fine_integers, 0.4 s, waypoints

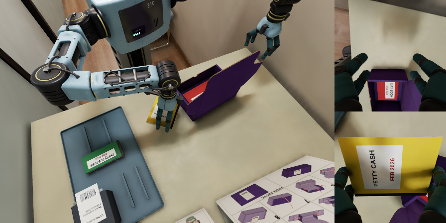R 450 -129 103, 0 -1 -100, -58 82 -1, 112, tips 19 -76 125, 19 78 124, -19 78 124, -19 -76 124. L 474 342 179, 0 1 -100, 100 -7 0, 80, tips 19 48 131, 19 -48 131, -19 -48 131, -19 48 131. Base. Camera 716 -313 706, -40 26 -88, 60 80 -3
44996,-12939,10296,9498,-29874,145,11170,1862,-7614,12453,1857,7759,12401,-1857,7763,12403,-1857,-7632,12435,47359,34249,17938,-22978,-21326,-23,8018,1860,4819,13129,1857,-4819,13116,-1857,-4781,13146,-1857,4762,13120,0,0,0

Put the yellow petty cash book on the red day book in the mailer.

43415,-2236,11137,4398,-31050,-11,11170,1862,-6214,13053,1857,5620,13231,-1857,5863,13203,-1857,-5724,13165,47364,34288,17930,-22986,-21332,-10,8016,1860,4842,13053,1857,-4808,13057,-1857,-4791,13174,-1857,4803,13045,2,1,0
